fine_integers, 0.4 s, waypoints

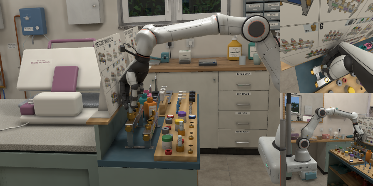R 734 33 1041, -6 40 -91, 64 -69 -35, 13, tips 21 49 176, 33 81 178, 9 85 178, -14 57 90, -30 55 82. Base. Camera 450 1349 1435, 17 -95 -25, -98 -17 -5
73362,3307,104073,-25619,-9437,-1129,1282,2083,4903,17647,3337,8122,17791,904,8508,17769,-1400,5699,9030,-3030,5527,8155,0,0,0

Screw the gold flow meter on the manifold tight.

73302,3341,104010,-27393,-3021,-2412,0,2286,6702,17074,3209,7396,17486,802,7532,17379,-1401,5879,8424,-2942,5733,7669,10,-18,5
